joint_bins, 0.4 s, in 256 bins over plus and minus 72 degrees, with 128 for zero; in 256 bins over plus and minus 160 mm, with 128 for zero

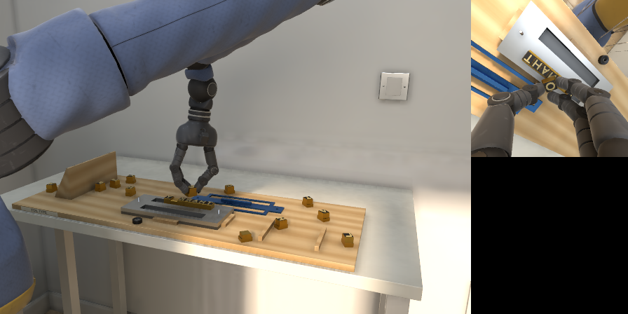R joints 118 33 -121 112 -66 25 34, 678 -144 83, -14 6 -99, -66 74 14, 9, tips 0 -19 176, 15 19 178, -15 7 177. Torso joints 626. Base. Camera -232 -723 447, 87 42 -26, 44 -90 1

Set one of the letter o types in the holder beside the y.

128 112 128 127 130 132 96 0 128 128 128 128 128 128 128 128 128 128 128 128 128
